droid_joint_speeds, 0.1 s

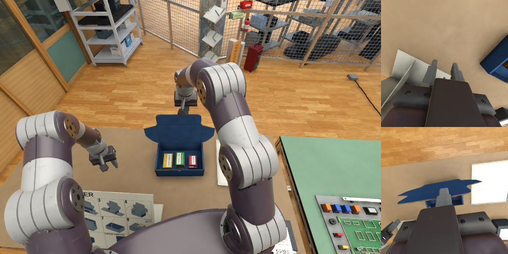R joints -4 35 13 78 -7 40 25, 588 -174 326, 23 -7 -97, -28 -96 0, 0. L joints 5 49 19 84 1 29 -3, 501 223 156, 0 0 -100, 3 -100 0, 36. Torso joints 946. Base. Camera 19 -22 917, 61 -18 -77, -29 -96 0

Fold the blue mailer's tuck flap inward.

[-0.09, -0.24, 0.18, 0.37, -0.03, -0.24, 0.14, 1.00, 0.00, 0.07, -0.03, -0.08, 0.00, 0.06, 0.01, 0.61, -0.002, 0.000, 0.000, 0.00]
